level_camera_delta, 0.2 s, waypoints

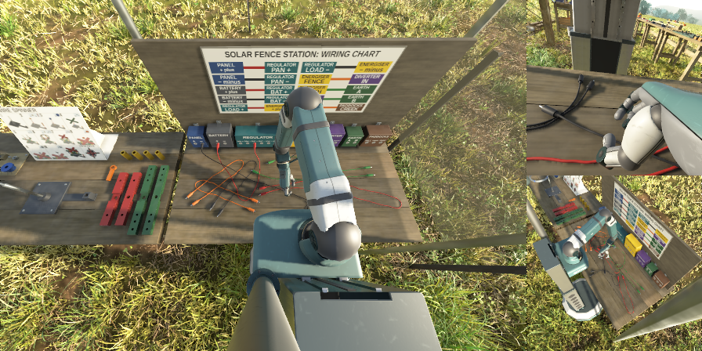R 151 854 335, 48 86 -20, -39 0 -92, 16, tips 17 25 106, 17 69 108, 6 44 74. Base. Head 0 64. Camera 899, 0 90 44, 100 0 0

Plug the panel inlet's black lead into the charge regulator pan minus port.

R548485497500520500499t500499500i499500500m500500500 B500500500
